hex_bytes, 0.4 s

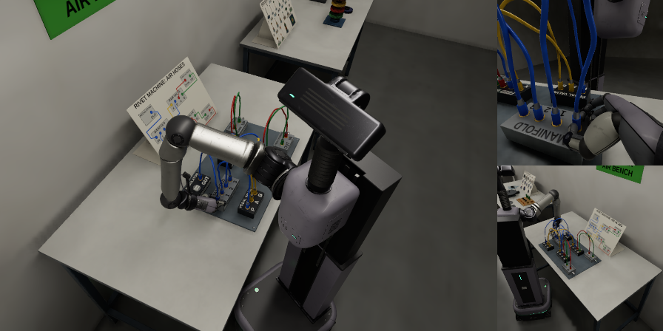R -72 1070 750, 38 66 65, 88 -4 -48, 5, tips 19 26 90, 16 50 92, 6 37 53, -8 36 47. Base. Camera 1118, 3 76 65, 100 -4 0

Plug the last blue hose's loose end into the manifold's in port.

6B280F629800800800CB37CB7C28007F48678018007FC8538007E6841800800800
